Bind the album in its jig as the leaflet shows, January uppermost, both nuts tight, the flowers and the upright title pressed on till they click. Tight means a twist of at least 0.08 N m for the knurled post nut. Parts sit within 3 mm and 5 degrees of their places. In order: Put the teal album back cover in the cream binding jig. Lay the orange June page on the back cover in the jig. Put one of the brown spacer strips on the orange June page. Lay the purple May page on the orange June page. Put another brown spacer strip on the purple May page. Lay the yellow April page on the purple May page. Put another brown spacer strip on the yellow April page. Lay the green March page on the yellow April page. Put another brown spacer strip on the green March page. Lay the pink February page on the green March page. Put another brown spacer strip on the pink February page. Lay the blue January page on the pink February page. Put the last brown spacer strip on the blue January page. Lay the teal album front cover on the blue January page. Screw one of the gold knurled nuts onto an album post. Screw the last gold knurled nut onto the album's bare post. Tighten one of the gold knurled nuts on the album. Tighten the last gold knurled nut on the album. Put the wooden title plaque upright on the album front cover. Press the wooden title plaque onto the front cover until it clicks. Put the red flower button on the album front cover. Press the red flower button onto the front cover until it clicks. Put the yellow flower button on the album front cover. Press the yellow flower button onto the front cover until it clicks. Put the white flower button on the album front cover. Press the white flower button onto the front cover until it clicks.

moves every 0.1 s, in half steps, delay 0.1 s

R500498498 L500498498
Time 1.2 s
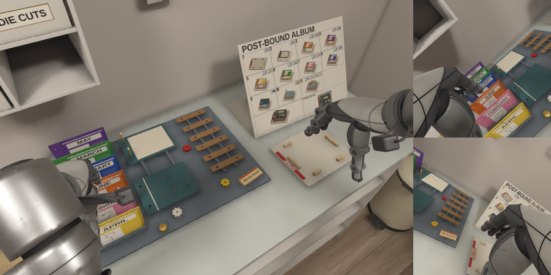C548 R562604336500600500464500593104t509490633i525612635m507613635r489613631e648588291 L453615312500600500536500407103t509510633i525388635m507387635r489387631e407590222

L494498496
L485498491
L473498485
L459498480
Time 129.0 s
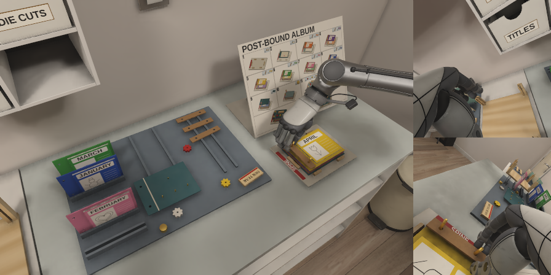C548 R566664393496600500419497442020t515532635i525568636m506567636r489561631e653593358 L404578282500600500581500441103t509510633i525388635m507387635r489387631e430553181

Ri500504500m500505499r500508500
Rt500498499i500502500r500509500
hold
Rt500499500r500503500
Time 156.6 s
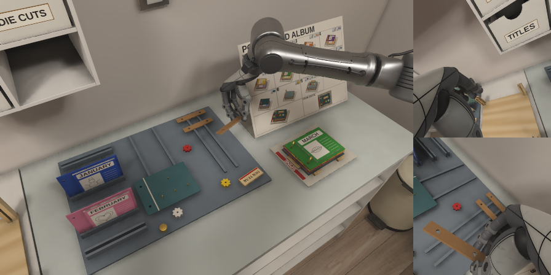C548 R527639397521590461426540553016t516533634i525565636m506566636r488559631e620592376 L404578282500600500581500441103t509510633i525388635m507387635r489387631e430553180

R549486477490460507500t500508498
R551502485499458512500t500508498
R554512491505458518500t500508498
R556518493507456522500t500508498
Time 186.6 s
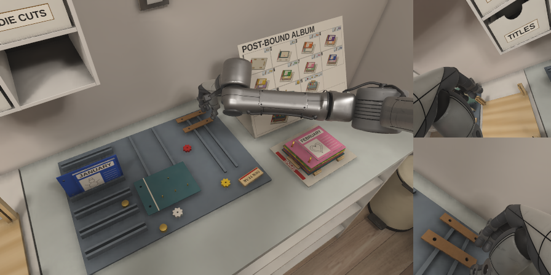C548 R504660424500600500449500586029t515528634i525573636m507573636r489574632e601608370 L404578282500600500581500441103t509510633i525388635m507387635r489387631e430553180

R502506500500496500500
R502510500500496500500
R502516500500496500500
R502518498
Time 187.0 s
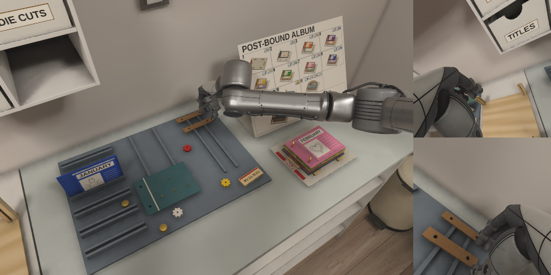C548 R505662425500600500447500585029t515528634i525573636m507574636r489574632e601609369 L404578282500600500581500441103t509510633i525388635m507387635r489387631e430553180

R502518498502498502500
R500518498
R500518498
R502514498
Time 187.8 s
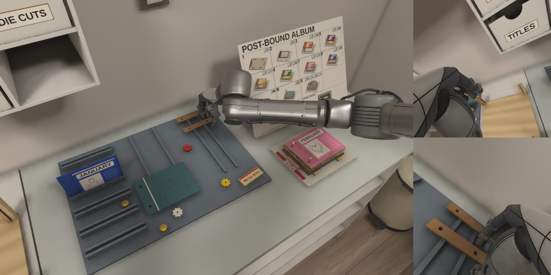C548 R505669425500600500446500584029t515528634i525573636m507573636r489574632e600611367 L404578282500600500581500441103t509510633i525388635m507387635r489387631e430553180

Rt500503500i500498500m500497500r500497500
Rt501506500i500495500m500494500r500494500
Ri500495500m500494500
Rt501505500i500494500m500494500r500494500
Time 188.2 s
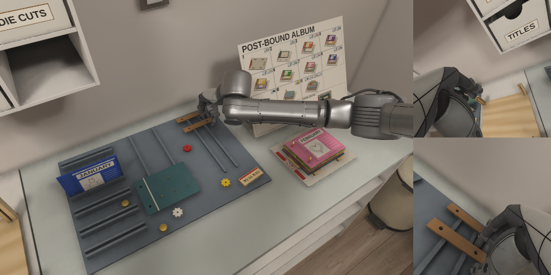C548 R505669425500600500446500584022t515531634i525569636m507569636r489569632e600611367 L404578282500600500581500441103t509510633i525388635m507387635r489387631e430553180

Rt501505500i500494500m500494500r500494500
Rt500501500i500496500m500496500r500494500
Rt501506498i499498499m500499499r500495500
Rt501509497i499497498m499498498
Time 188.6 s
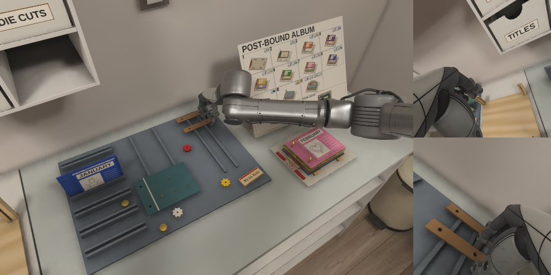C548 R504669425500600500446500584017t515532635i525565636m507565637r489562632e600611367 L404578282500600500581500441103t509510633i525388635m507387635r489387631e430553180

Rt501510497
R502496500t501509498i499495499m500496499r500499500
R500494500t501508498
R500486500
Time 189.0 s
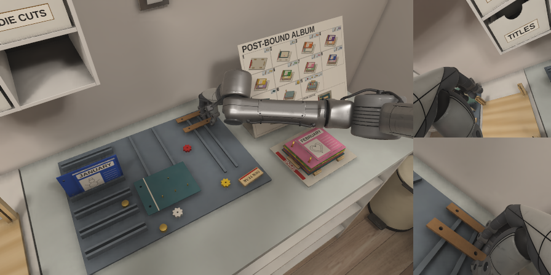C548 R505669425500600500446500584016t516534634i525566636m507566636r489560632e600611367 L404578282500600500581500441103t509510633i525388635m507387635r489387631e430553180

R502478498
R502470498
R502466498
R502468498e499484512
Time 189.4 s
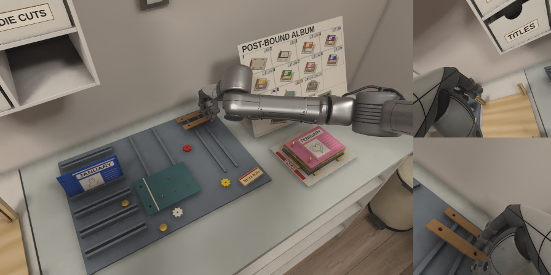C548 R505664425500600501446499584016t516534634i525566636m507566636r489559632e601610368 L404578282500600500581500441103t509510633i525388635m507387635r489387631e430553180

R502478498e497486510
R500488500t500508498i500495498
R500494498t500508498
Rt500508498
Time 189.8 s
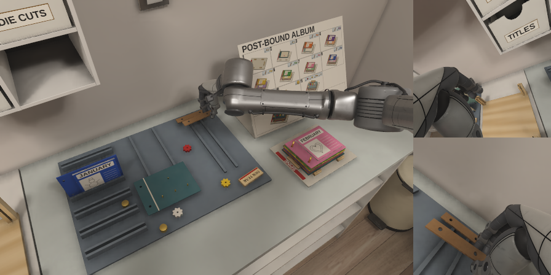C548 R504660425500600500446500584016t516534634i525566636m507566636r489559632e602608370 L404578282500600500581500441103t509510633i525388635m507387635r489387631e430553180

Rt500508498
R502496498t500508498
R506488492494498500500t500508498
R511476485488494503500t500508498
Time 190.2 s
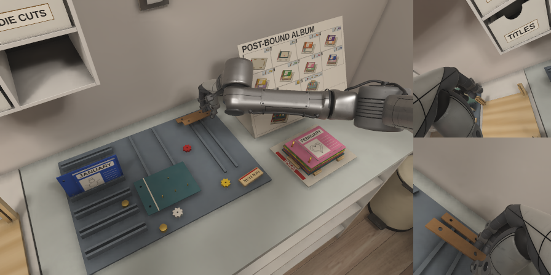C548 R505660424500600500446500584016t516534634i525566635m507566636r489559632e602607370 L404578282500600500581500441103t509510633i525388635m507387635r489387631e430553180

R521458475478492507500t500508498
R528442464470488510500t500508498m499496498
R534426454462484510500t500508498
R537416448455482511500t500508498
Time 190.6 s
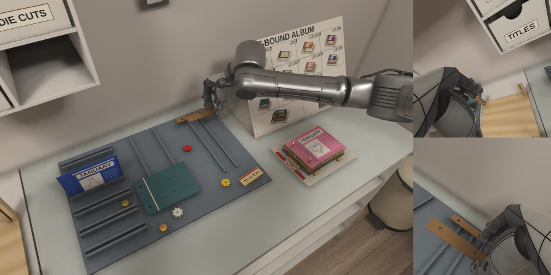C548 R509650417495598482439511579016t516533634i525566635m506566636r489559632e609602373 L404578282500600500581500441103t509510633i525388635m507387635r489387631e430553180

R539414446453480513500t500509498
R539418448457480512500t500509498
R544436454467476512500t500509498
R544456462479470511500t500509498
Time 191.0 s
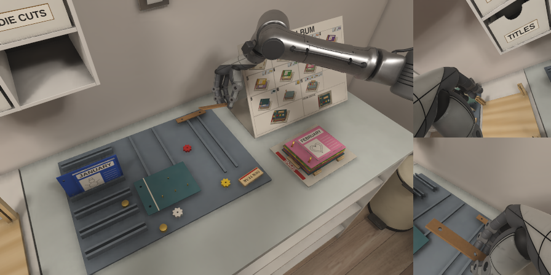C548 R517633405491587452427527563016t516533634i525566635m506565636r489559632e620591377 L404578282500600500581500441103t509510633i525388635m507387635r489387631e430553180

R548482469493464510500t500509498
R555500477505460510500t500509498
R557516483513456511500t500509498
R557522485519456513500t500509498
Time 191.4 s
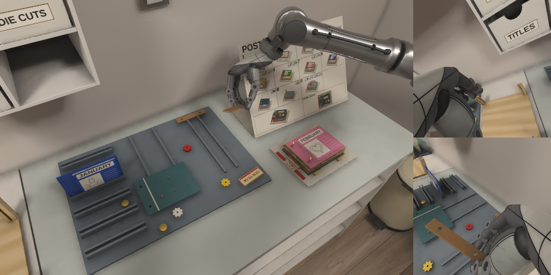C548 R528630399499586449411522539016t516533635i525566635m506565636r489559632e630587375 L404578282500600500581500441103t509510633i525388635m507387635r489387631e430553180

R557526485521456513500t500509498
R557526485521456511500t500509498
R559528485521456511500t500509498
R559528485521456513500t499509498
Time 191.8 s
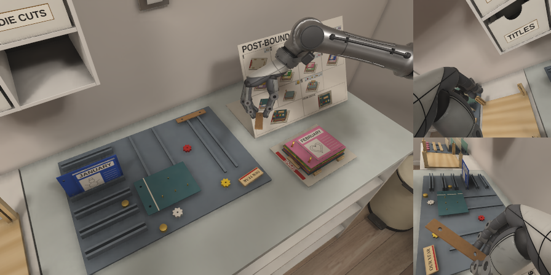C548 R541637397504593465401508510016t516533635i525566635m506565636r489559632e639587371 L404578282500600500581500441103t509510633i525388635m507387635r489387631e430553180

R559526485521456513500t499509498
R557526485519456511500t499509498
R557526487521456511500t499509498
R557526487521456511500t499509498
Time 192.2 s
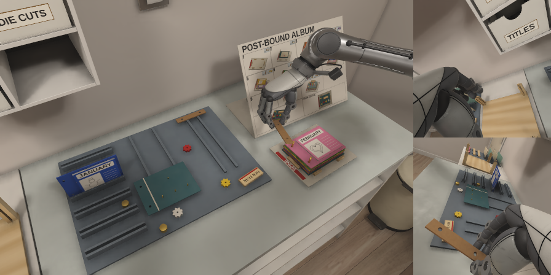C548 R554643395504598482403499477016t516533635i525566635m506565636r489559632e648587366 L404578282500600500581500441103t509510633i525388635m507387635r489387631e430553180

R553524485519460509500t499509497
R545520487517466509500t499509497
R534516490510474507500t499509497
R524510493506482504500t499509498
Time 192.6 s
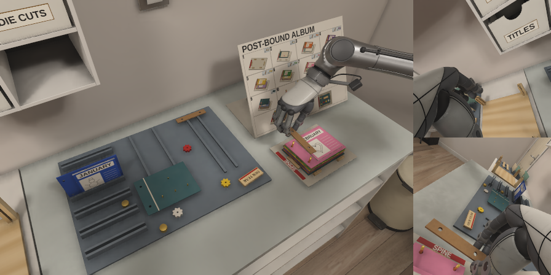C548 R564648393499600496413497451016t516533634i525566635m506565636r489559632e655587360 L404578282500600500581500441103t509510633i525388635m507387635r489387631e430553181

R514506495504490500500t499509498
R508500496502496500500t499509498
Rt499509498
Rt499509498
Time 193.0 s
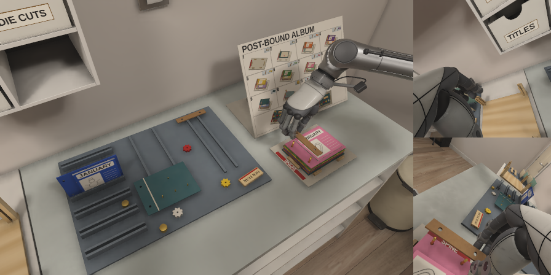C548 R567650393498600498417497445016t516533635i525566635m506565636r489559632e656587359 L404578282500600500581500441103t509510633i525388635m507387635r489387631e430553181

R500498498t499509498
Rt499509498i499496499
Rt499509498
Rt499509497
Rt498509498
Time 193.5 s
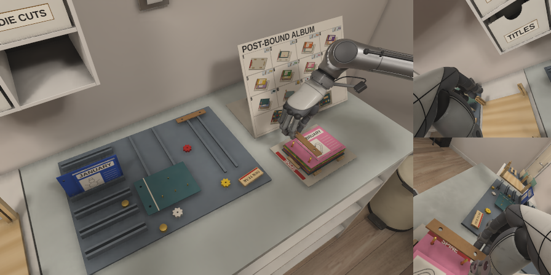C548 R567650393498600498417497445016t516533635i525566636m506565636r489559632e656587359 L404578282500600500581500441103t509510633i525388635m507387635r489387631e430553181

Rt498509498
Rt498509498
Rt498509497
Rt498509497
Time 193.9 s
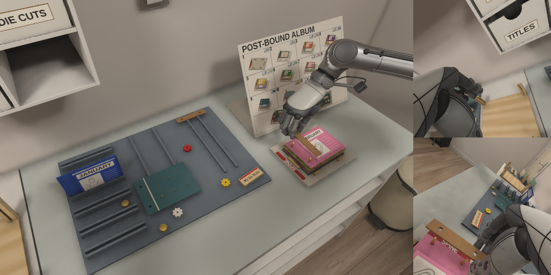C548 R567650393498600498417497445016t516533635i525566636m506565636r489559632e656587359 L404578282500600500581500441103t509510633i525388635m507387635r489387631e430553181

Rt498509498
R500498498t498509498
R498500496t498509498m501497499
R498504496502498498500t498509497
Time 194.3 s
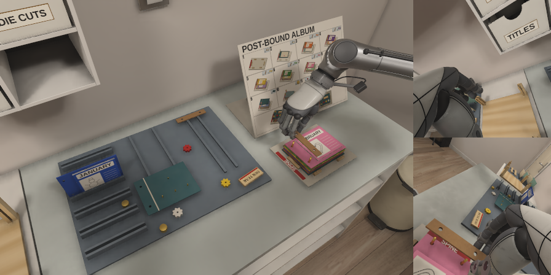C548 R567650393498600498417497445016t516533635i525566636m506565636r489559632e656587359 L404578282500600500581500441103t509510633i525388635m507387635r489387631e430553181

R498510498500498496500t498509497
R500512498t498509498
R500514496500500498500t498508498
R500516496t498509498
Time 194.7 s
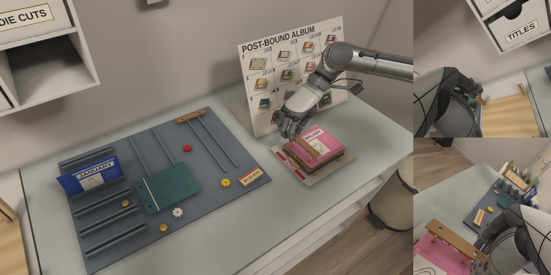C548 R566653393500600498417499444016t516534635i525566636m507566636r489559632e655588360 L404578282500600500581500441103t509510633i525388635m507387635r489387631e430553181

R500516498t498509498
R500514498t498509498
R502512498t497509498m499496499
R502512498t497509498
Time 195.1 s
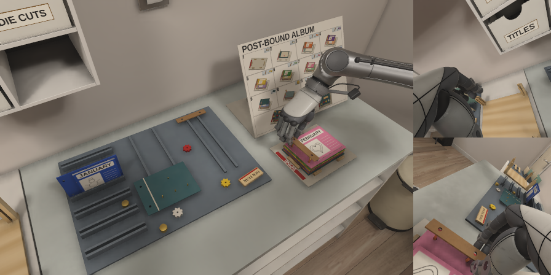C548 R566656392500600498417499444016t516534635i525566636m507566636r489559632e654590359 L404578282500600500581500441103t509510633i525388635m507387635r489387631e430553181

R500510498t497509498
R500506498t497509497
R502502498t497509497
R502500498t497509497
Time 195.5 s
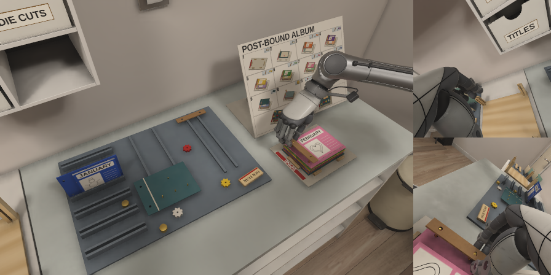C548 R566659393500600498417499444016t516534635i525566636m507566636r489559632e653592359 L404578282500600500581500441103t509510633i525388635m507387635r489387631e430553181

Rt497509497
Rt497509498
Rt497509498m500496498
Rt497509498
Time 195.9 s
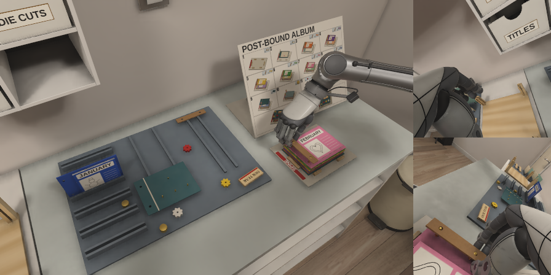C548 R566659393500600498417499444016t516533635i525566636m507566636r489559632e653592359 L404578282500600500581500441103t509510633i525388635m507387635r489387631e430553181

R500500498t497509497
R500504496502500502500t497509498
R502506496502500504500t497509498
R502506498502500504500t497509498
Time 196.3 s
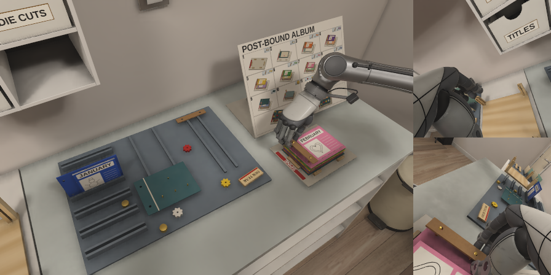C548 R566660392499600499417499444016t516533635i525566636m507565636r489559632e653592359 L404578282500600500581500441103t509510633i525388635m507387635r489387631e430553181

R502502500500500504500t499505499i500498500m500498500
Rt500500499i500499500m500499500
R500498498t500499500i500501500m500501500r500501500
hold
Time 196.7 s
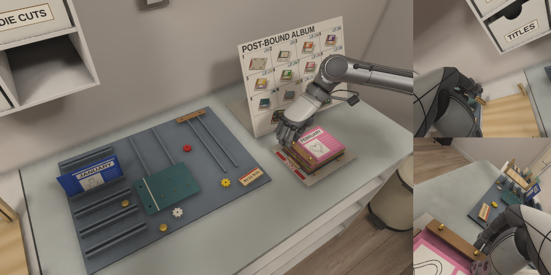C548 R566661393497600499417497444018t515532635i525566636m507566636r489559632e654593358 L404578282500600500581500441103t509510633i525388635m507387635r489387631e430553181

Rt500499500i500501500m500501500r500502500
Ri500501500m500501500r500502500
Rt499495500i500505500m500505500r500505500
Rt499496499m500505499r500508500
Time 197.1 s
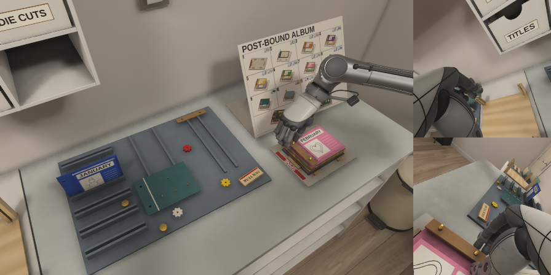C548 R566661393497600499417497444020t515531635i525568636m507568636r489562632e654593358 L404578282500600500581500441103t509510633i525388635m507387635r489387631e430553181

Rr500510500
Rt500498500
hold
Ri500499499
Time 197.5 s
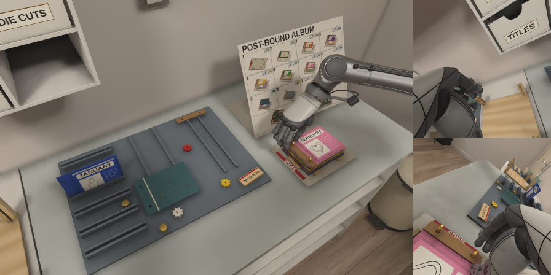C548 R566660393497600499417497444027t515529634i525572636m507572635r488572632e654593358 L404578282500600500581500441103t509510633i525388635m507387635r489387631e430553181

R502496498
hold
R500490496
R500478496
R494468496500504500500t500501500i500501500r500499500
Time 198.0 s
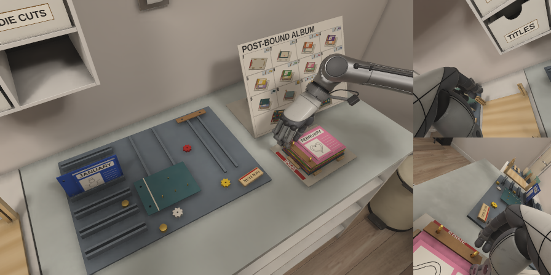C548 R566660392497600499417497444027t515528634i525571635m507572635r488573632e654593358 L404578282500600500581500441103t509510633i525388635m507387635r489387631e430553181

R480462495496508502500t500506499i500499500m500498500
R459462490488514505500t500502500i500500501m500499500
R437466485482524507500t500502500i500499500
R417474481478532507500t500506499i500497499m500498499
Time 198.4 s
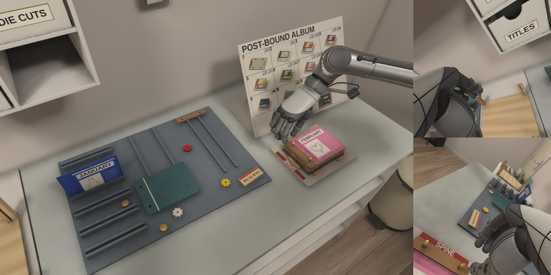C548 R561652391496600495414494450023t515532634i525571635m507571635r489572632e653591359 L404578282500600500581500441103t509510633i525388635m507387635r489387631e430553181

R401484477474536509500t500499500i500499500m499500500
R391490476473540512500
R389494476473542512500i500501501m500501501
R391494476473542512500
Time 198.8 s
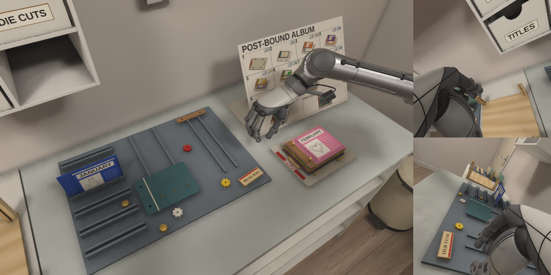C548 R540649387486597479405481477022t515532634i525570635m506570635r489572632e644599361 L404578282500600500581500441103t509510633i525388635m507387635r489387631e430553181

R393492476473542512500
R390494474471542512500
R391494476471542514500
R391494478473542514500
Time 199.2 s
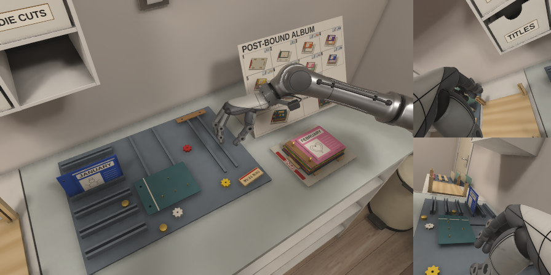C548 R515647381471589464404473512024t515530634i525570636m507571636r489572632e632611358 L404578282500600500581500441103t509510633i525388635m507387635r489387631e430553181

R391494478471542512500e415576453
R391494478471542512500e404580439
R391494478471542512500e394576428
R391494480471542512500e385568418
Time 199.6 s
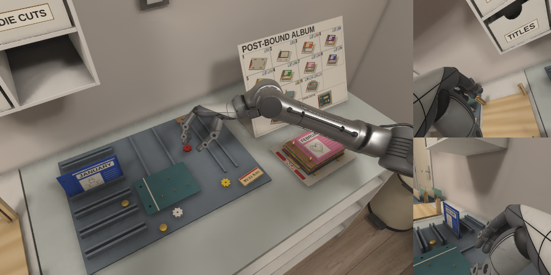C548 R490646377452576457416473546024t515530634i525570636m507571636r489572632e615626349 L404578282500600500581500441103t509510633i525388635m507387635r489387631e430553181

R391494480471540512500e375558407
R397496478473538512500e374546403
R407498479474536509500e391528418
R425498484480530507500e421510448
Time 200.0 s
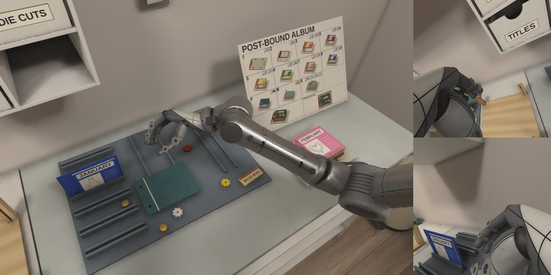C548 R466644373434561457435481574024t515530634i525570636m507571636r489572632e590638331 L404578282500600500581500441103t509510633i525388635m507387635r489387631e430553181

R447498487486522505500e448502473
R469498492492514504500e469500486
R486498497496508502500e484498497
R494498498e492496502
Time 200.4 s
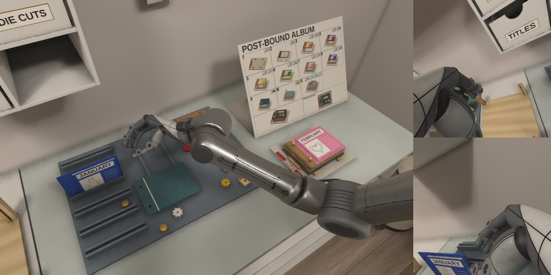C548 R453643371425554462449488585024t515530634i525570636m507571636r489572632e578640324 L404578282500600500581500441103t509510633i525388635m507387635r489387631e430553180

hold
hold
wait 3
R504498502
hold
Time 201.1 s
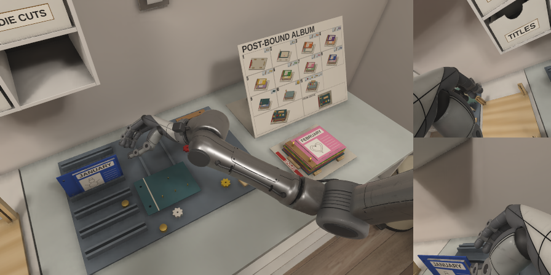C548 R452643370424553463450489586024t515530634i525570636m507571636r489572632e578639324 L404578282500600500581500441103t509510633i525388635m507387635r489387631e430553180

R504498502
hold
hold
R500500496
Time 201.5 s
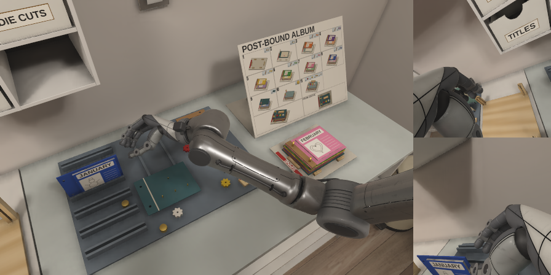C548 R452643371424553463450489586024t515530634i525570636m507571636r489572632e578639325 L404578282500600500581500441103t509510633i525388635m507387635r489387631e430553180

R496504494e496498506
R488508493500502502500e494496508
R483512491e488496505
R481514487e486494507
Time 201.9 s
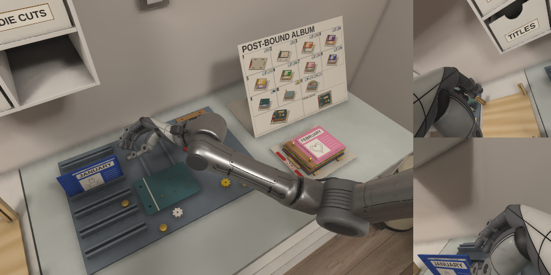C548 R450645370423553463451489586024t515530634i525570636m507571636r489572632e578639325 L404578282500600500581500441103t509510633i525388635m507387635r489387631e430553180

R477514485e487494511
R477516485e485492511
R477516485e482492509
R477514485e478494501
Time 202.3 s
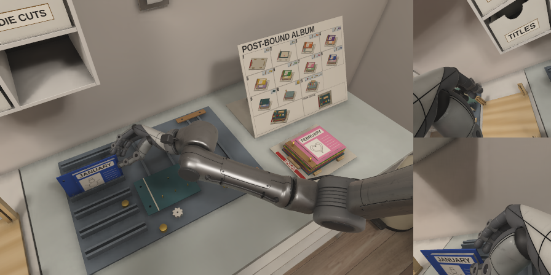C548 R444649366423553463451489586024t515530634i525570636m507571636r489572632e576638327 L404578282500600500581500441103t509510633i525388635m507387635r489387631e430553180

R479514487498500500500
R485510491
R492504492
R498500496
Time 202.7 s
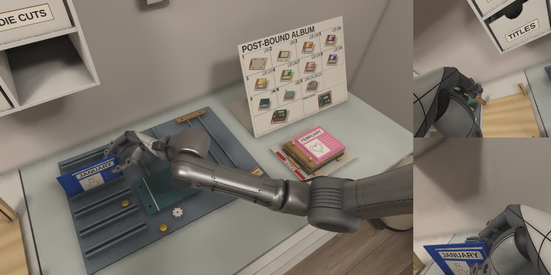C548 R440652364423552463451489586024t515530634i525570636m507571636r489572632e572637326 L404578282500600500581500441103t509510633i525388635m507387635r489387631e430553180

hold
hold
Rt500503501i500495500m500496500r500495500
Rt501505501i500494500m500494500r500494500
Rt501505500i500493500m500494500r500494500
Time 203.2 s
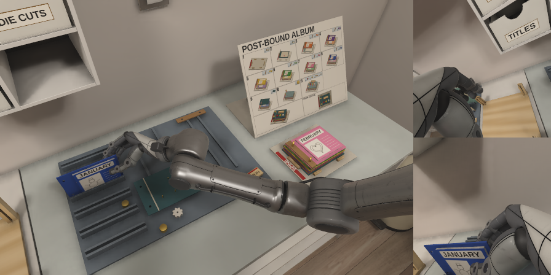C548 R439652364423552463451489586020t515531635i525568636m507569636r489569632e571638325 L404578282500600500581500441103t509510633i525388635m507387635r489387631e430553180

Rt501507500i500493500m500494500r500494500
Rt501506500i500493500m500494500r500494500
Rt501505500m500494500r500494499
Rt501506500i500498499m500494500r500494499
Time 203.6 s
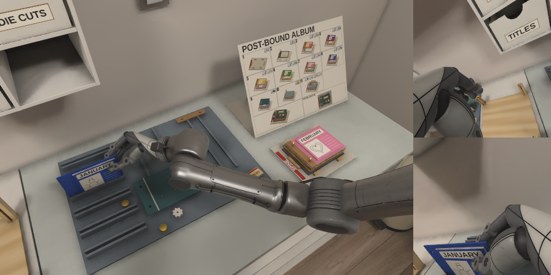C548 R439652364423552463451489586006t517539635i525561637m507561636r489561632e571638325 L404578282500600500581500441103t509510633i525388635m507387635r489387631e430553180

Rt501504500m500499499r500495500
R502500498t502516494i498487496m500495497r500498499
Rt504531485i496478491m499490494r500495498
Rt506541476i494472487m499486493r500492497
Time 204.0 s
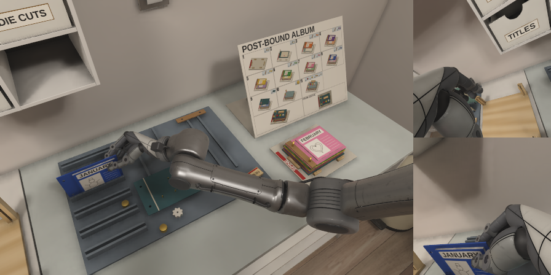C548 R439652364423552463451489586002t517542635i525560637m507559636r488559632e571637325 L404578282500600500581500441103t509510633i525388635m507387635r489387631e430553180

Rt505540477i497473486m499486493r500493497
R504496500t505540477i500472486r501493497
R506490500t505540477i496473486r501493497
R508482502t505540477i495474487
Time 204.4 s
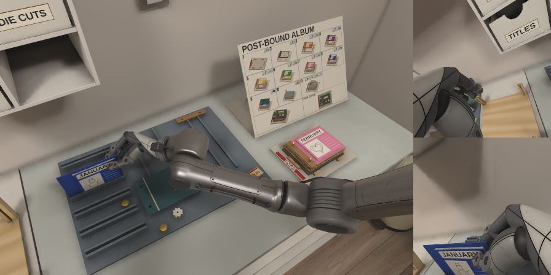C548 R439652364424553463451489586000t517542634i524558636m507558635r489558632e571637325 L404578282500600500581500441103t509510633i525388635m507387635r489387631e430553180

R512472505t505540477
R516466507t505540477e511494525
R519464509t505541477e514492529
R523460513t505541477e516492527
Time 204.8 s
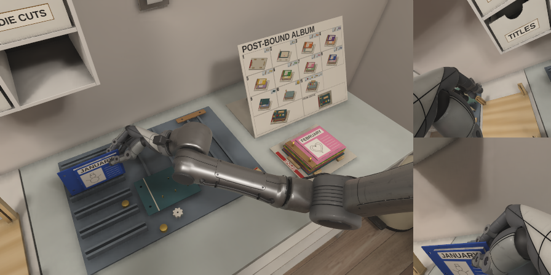C548 R442646365423553463451489587000t517542634i526558636m507558635r489558632e573637327 L404578281500600500581500441103t509510633i525388635m507387635r489387631e430553180

R531456516500500500500t505541477i494475488e522492529
R539452522t505541477
R547448525t505541477
R549448525t505541477i495475487
